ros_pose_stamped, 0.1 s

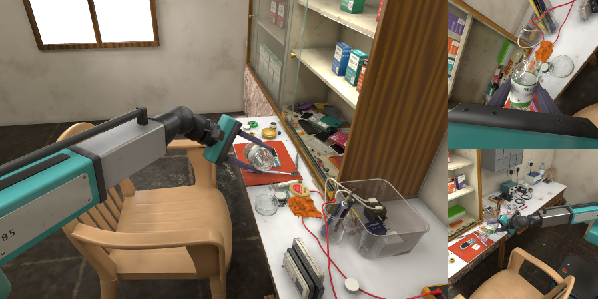R 697 540 833, 83 4 -55, -50 -36 -79, 61. Camera 485 -172 1349, 12 83 -55, 99 -14 0
pose: {position: {x: 0.6971, y: 0.5395, z: 0.8334}, orientation: {x: -0.730, y: 0.492, z: -0.380, w: 0.284}}
gripper: {position: 0.0608}

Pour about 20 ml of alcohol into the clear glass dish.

pose: {position: {x: 0.6965, y: 0.5419, z: 0.8212}, orientation: {x: -0.711, y: 0.514, z: -0.349, w: 0.328}}
gripper: {position: 0.0530}
